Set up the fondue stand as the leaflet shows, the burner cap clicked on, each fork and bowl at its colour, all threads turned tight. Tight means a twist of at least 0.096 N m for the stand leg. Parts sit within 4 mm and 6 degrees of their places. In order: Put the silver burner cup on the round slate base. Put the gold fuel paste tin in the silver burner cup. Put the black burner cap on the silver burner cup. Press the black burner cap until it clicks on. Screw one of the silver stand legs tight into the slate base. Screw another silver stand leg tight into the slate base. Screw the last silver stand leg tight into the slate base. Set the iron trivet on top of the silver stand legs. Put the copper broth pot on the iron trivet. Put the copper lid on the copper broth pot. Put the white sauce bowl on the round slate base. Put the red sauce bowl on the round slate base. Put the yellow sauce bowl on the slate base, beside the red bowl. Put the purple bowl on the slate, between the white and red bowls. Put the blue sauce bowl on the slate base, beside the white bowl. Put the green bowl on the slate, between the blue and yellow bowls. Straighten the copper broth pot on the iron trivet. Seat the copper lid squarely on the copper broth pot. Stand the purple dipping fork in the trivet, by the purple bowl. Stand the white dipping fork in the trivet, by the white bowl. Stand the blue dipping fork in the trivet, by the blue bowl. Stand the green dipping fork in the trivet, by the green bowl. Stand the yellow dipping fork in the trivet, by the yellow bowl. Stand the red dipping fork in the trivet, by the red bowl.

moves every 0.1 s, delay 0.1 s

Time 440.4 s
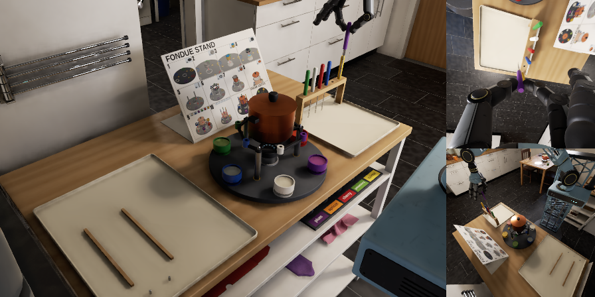C535 R607594562496600504416494554007t500484675i530599675m500514677r470598675e631483451

R506489440499470500500
R502490439499469500500e514471456
R496490438499468500500t500519491e510474457
R489492440499466500500e504477459
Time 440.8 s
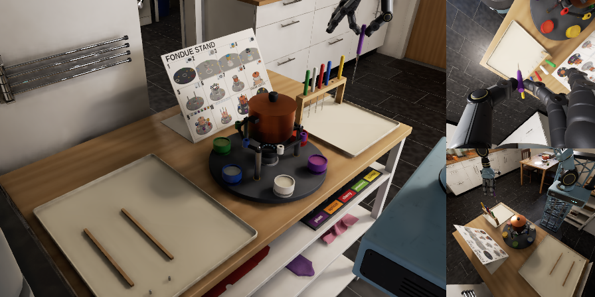C535 R609589536495600502401495512007t500484675i530599675m500514677r470595676e636469431

R480494443499465500500
R473494445499465500500
R465496449498466500500
R459498453498467500500
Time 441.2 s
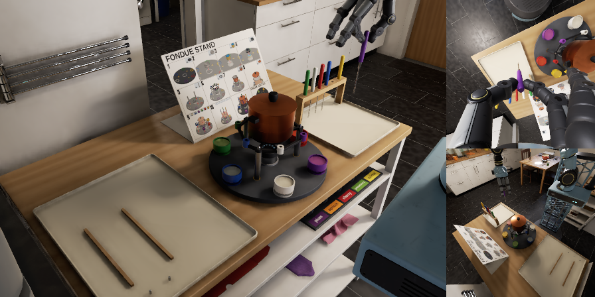C535 R599586511495600499408496460007t500484675i530599675m500514677r470595676e633460415

R454499459499468500500
R450501461499469500500e490494489
R448503464499470500500e493498497
R449506468499471501500
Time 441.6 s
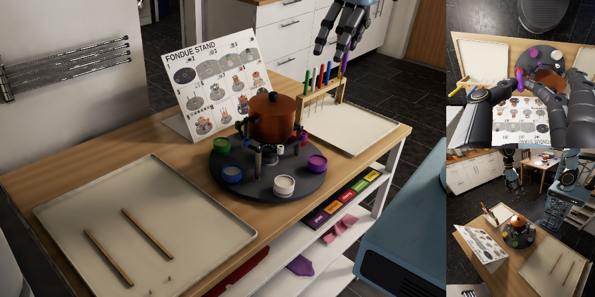C535 R579586493498600497437496422007t500484675i530599675m500514677r470595676e628457409

R455510474499476501500
R464514479499482501500
R479516488500489501500
R492517496
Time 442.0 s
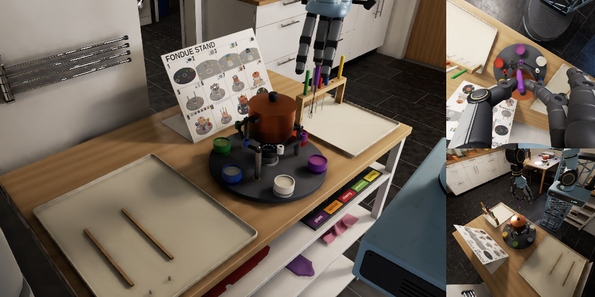C535 R561591483499600495466495406007t500484675i530599675m500514677r470595676e625459414

R499512499
R500507500
R500503500500500500500
hold
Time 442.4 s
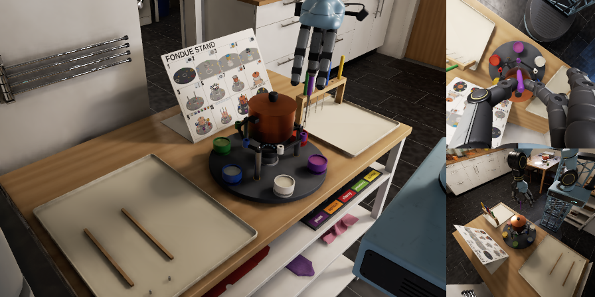C535 R561596482498600495467495406007t500484675i530599675m500514677r470595676e626460417

hold
hold
hold
R501504499m500470485
R501508498
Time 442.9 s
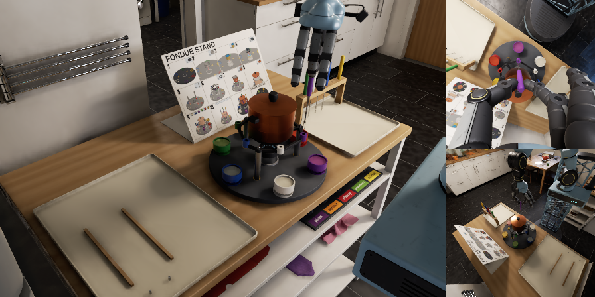C535 R561596482498600495467495406007t500484675i530599675m500514677r470595676e626460417

R501508498
R501505499
R500505499
R500506500
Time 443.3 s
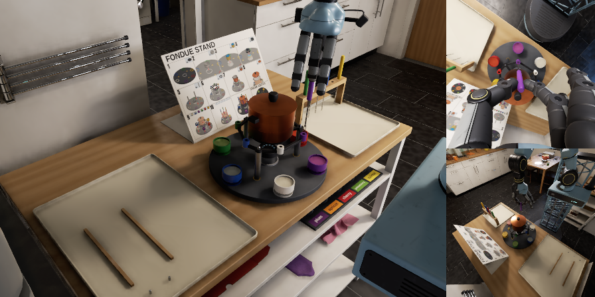C535 R561599482499600495467495406007t500484675i530599675m500514677r470595676e626461419

R500505500
R500503500
R500502500
R500501500
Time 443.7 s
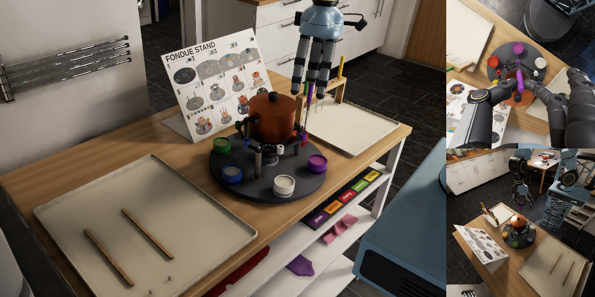C535 R561601482498600495467495406007t500484675i530599675m500514677r470595676e626461420

hold
hold
R500509500
R500521500
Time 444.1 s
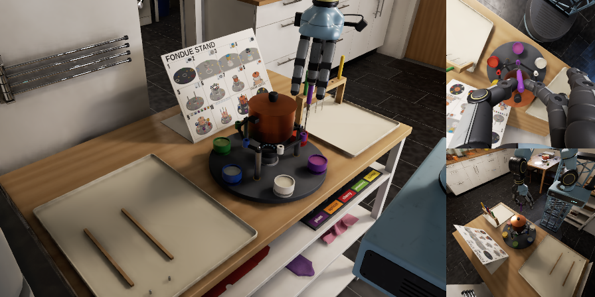C535 R561603482499600495467495406007t500484675i530599675m500514677r470595676e626462421

R500531501
R501535500
R500535499
R500531500
